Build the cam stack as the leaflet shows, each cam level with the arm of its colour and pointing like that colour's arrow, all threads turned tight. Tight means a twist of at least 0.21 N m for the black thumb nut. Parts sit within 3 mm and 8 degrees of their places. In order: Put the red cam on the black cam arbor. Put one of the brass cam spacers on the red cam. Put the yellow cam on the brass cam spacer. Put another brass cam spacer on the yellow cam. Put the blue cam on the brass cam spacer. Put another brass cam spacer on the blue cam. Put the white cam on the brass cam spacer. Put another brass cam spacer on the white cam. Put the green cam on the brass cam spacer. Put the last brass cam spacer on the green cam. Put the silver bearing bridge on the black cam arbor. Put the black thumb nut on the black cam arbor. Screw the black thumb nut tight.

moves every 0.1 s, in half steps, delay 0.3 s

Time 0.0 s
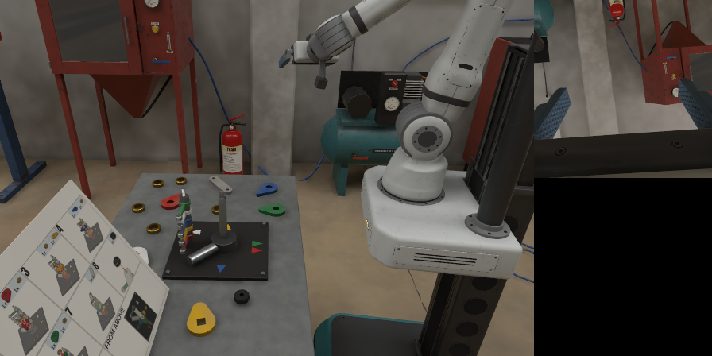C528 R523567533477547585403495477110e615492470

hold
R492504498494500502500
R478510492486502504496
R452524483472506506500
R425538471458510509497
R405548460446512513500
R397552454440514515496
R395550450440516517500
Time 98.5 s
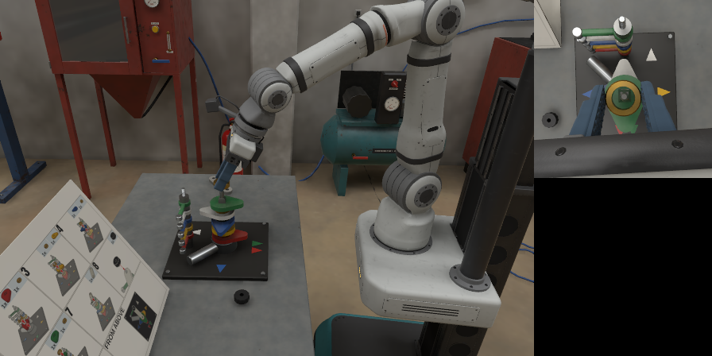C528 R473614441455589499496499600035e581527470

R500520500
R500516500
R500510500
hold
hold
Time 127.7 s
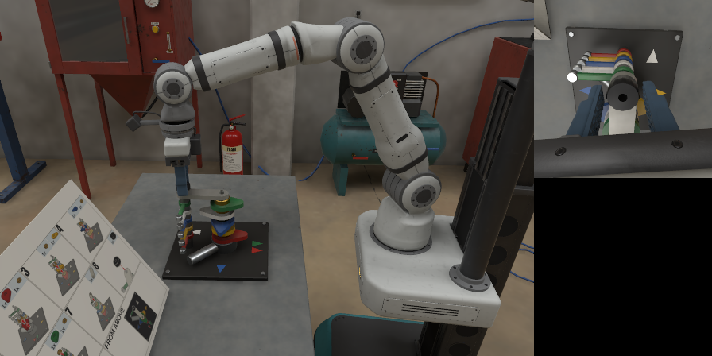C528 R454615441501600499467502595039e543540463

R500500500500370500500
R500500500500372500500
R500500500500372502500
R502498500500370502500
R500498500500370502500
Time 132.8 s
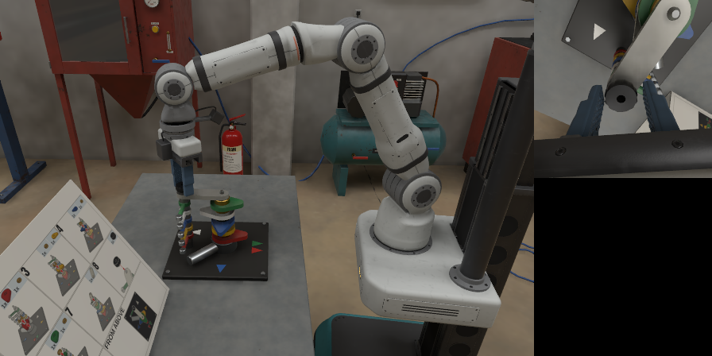C528 R454615441501600498573498431039e543540463

R500498500500370502500
R500500500500370502500
R500500500500372500500
R500500500500372500500
R500500500500372500500
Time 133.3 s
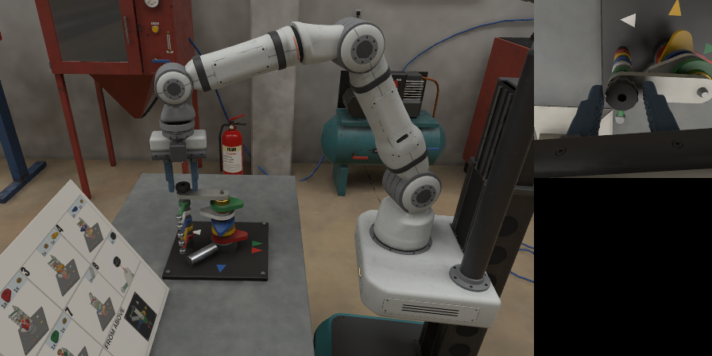C528 R454615441501600499594500535039e543540463

R502500500500370502500
R500500500500370502500
R500498500500372500500
R500498500500372500500
R500500500500372500500
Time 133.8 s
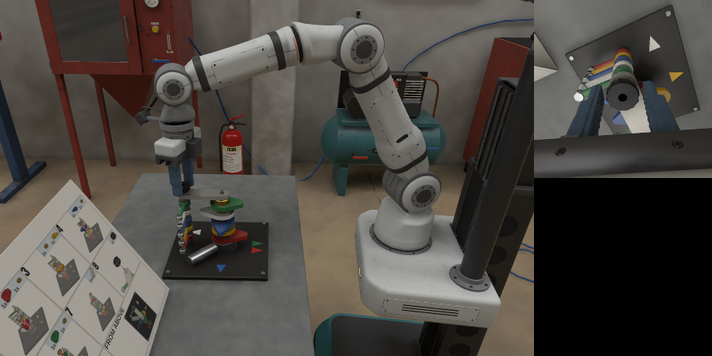C528 R454615441501600499511501599039e543540463

R502500500500370502500
R500500500500370502500
R500500500500370502500
R500498500500372500500
R500500500500372500500
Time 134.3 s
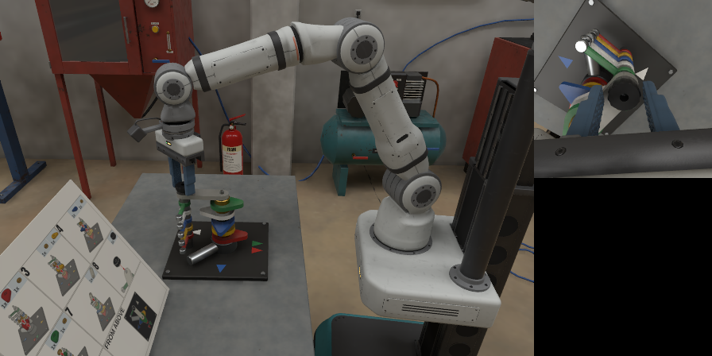C528 R454615441501600499416501554039e543540463

R500500500500372502500
R500500500498370502500
R502498500500374502500
R500500500500386500500
R500500500500406500485
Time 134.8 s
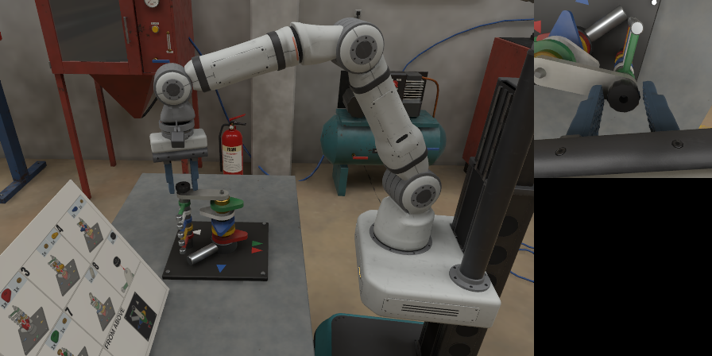C528 R454615441501600499414500449039e543540463

R500500500500442500500
hold
hold
hold
R500498500500500500492
